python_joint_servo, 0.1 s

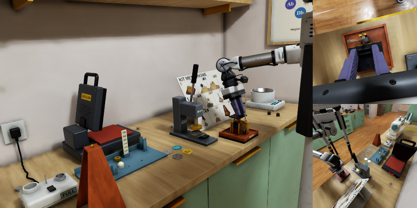R joints 49 100 -97 99 -73 101 -159, 689 -37 119, -33 -16 -93, -46 89 1, 27. Torso joints 634. Camera -248 562 446, 95 -22 -24, -24 -97 -7
arm.servo_j([0.855, 1.749, -1.694, 1.724, -1.272, 1.769, -2.767])
arm.gripper.move(0.027)
torso.move(0.634)

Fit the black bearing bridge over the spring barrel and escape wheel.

arm.servo_j([0.854, 1.740, -1.704, 1.726, -1.283, 1.760, -2.767])
arm.gripper.move(0.002)
